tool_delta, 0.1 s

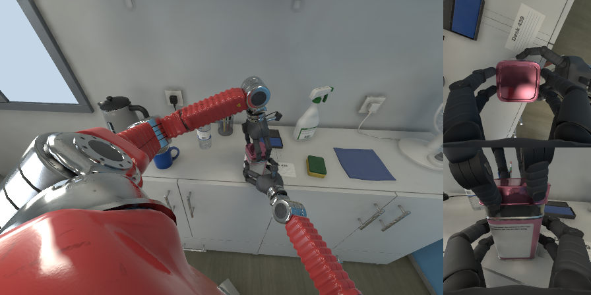R 141 545 485, -25 17 95, 97 1 25, 67, tips 18 -43 146, 18 40 146, -18 40 146, -18 -43 146. L 136 469 498, 17 98 4, 25 0 -97, 73, tips 19 46 146, 18 -43 147, -18 -44 146, -18 47 147. Camera 598, 0 68 73, 100 0 0

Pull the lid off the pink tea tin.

R500500500500500500485t500531493i500456485m500456484r500545486 L502499487500500500485t500469494i500545487m500545487r500454488
